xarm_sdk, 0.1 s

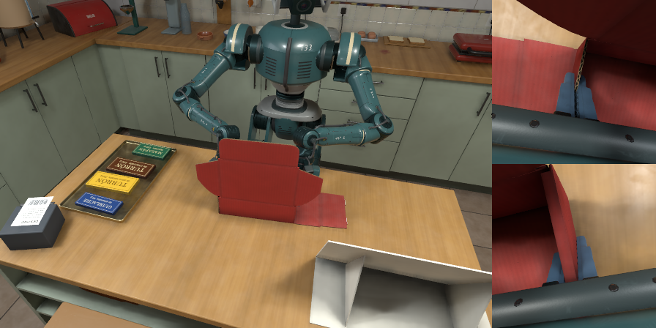R 579 -115 22, 41 3 -91, 9 -100 1, 10. L 571 127 51, 38 2 -93, 6 -100 0, 2. Base. Camera 1299 158 778, -75 -21 -63, -27 96 0
right.set_servo_cartesian([578.8, -115.4, 21.7, 179.5, -24.2, 5.6])
right.set_gripper_position(74)
left.set_servo_cartesian([570.7, 126.6, 51.2, 179.9, -22.1, 3.4])
left.set_gripper_position(18)
base.move(0.0, 0.0, 0.0)

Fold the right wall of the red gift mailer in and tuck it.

right.set_servo_cartesian([578.3, -116.1, -3.8, 178.7, -24.7, 5.8])
right.set_gripper_position(58)
left.set_servo_cartesian([571.5, 125.2, 46.4, 179.6, -21.4, 3.3])
left.set_gripper_position(0)
